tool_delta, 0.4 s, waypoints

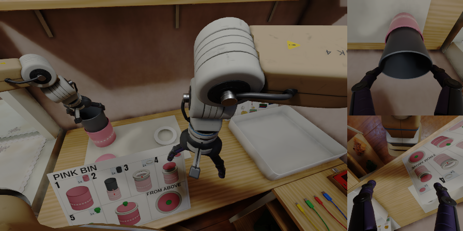R 60 374 178, 0 100 0, -95 0 32, 126, tips 0 -74 146, 0 74 147. L -398 449 481, -17 85 49, -94 0 -33, 107, tips 0 64 146, 0 -60 147. Base. Camera 677, 0 70 71, 100 0 0

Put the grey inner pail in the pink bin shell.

L531499550500500500485t500488502i500518501 B500500500
